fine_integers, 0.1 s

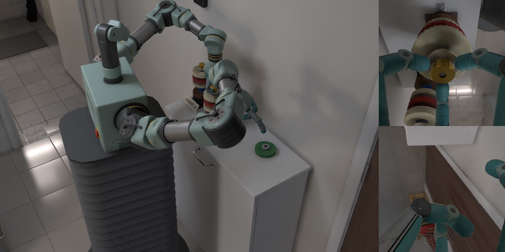R 433 -259 320, 41 -11 -91, 88 -22 42, 92, tips 0 28 100, 58 33 147, -58 33 147. L 470 124 209, -1 0 -100, -79 -61 1, 35, tips 0 26 133, 21 -12 132, -22 -12 132. Base. Camera -183 -1300 1307, 27 72 -64, 93 -37 -2
43335,-25912,31957,21899,17014,3716,9198,0,2807,10037,5822,3339,14683,-5794,3322,14659,47008,12404,20925,28141,-13834,-67,3477,0,2616,13269,2146,-1242,13231,-2226,-1180,13221,0,0,0

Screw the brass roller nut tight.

43307,-25911,31940,21893,17015,3706,9137,0,2685,9818,5867,3331,14700,-5863,3366,14706,46985,12498,20904,30992,-4731,-54,3519,0,2583,13270,2143,-1263,13180,-2255,-1207,13230,5,-1,0
